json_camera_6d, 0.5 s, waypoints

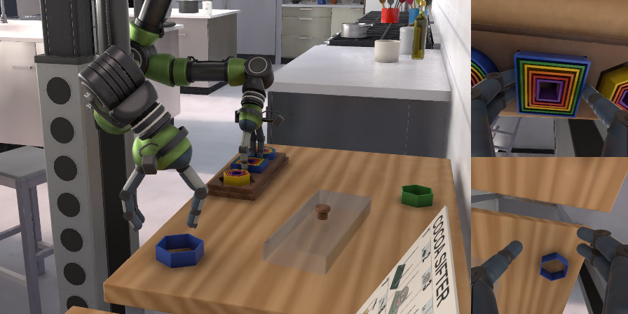R -112 97 938, 0 95 30, -100 -1 3, 68, tips 0 -43 145, 12 42 147, -12 42 147. L 40 10 1564, 0 95 30, -32 28 -90, 76, tips 0 47 145, 12 -46 147, -12 -46 147. Base. Camera 1336, 0 -96 -29
{"right": {"position": [-0.112, 0.097, 0.938], "rotation": [-0.034, 0.300, -0.953, -0.999, -0.012, 0.032], "gripper": 0.068, "thumb": [0.000, -0.043, 0.145], "index": [0.012, 0.042, 0.147], "middle": [-0.012, 0.042, 0.147]}, "left": {"position": [0.040, 0.010, 1.564], "rotation": [0.946, 0.101, -0.309, -0.325, 0.280, -0.903], "gripper": 0.076, "thumb": [0.000, 0.047, 0.145], "index": [0.012, -0.046, 0.147], "middle": [-0.012, -0.046, 0.147]}, "base": [0.000, 0.000, 0.000]}

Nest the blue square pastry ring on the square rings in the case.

{"right": {"position": [-0.112, 0.098, 0.937], "rotation": [-0.034, 0.300, -0.953, -0.999, -0.012, 0.032], "gripper": 0.069, "thumb": [0.000, -0.044, 0.145], "index": [0.012, 0.043, 0.146], "middle": [-0.012, 0.043, 0.147]}, "left": {"position": [0.040, 0.011, 1.565], "rotation": [0.946, 0.101, -0.309, -0.325, 0.280, -0.903], "gripper": 0.088, "thumb": [0.000, 0.054, 0.145], "index": [0.012, -0.053, 0.147], "middle": [-0.012, -0.053, 0.147]}, "base": [0.000, 0.000, 0.000]}
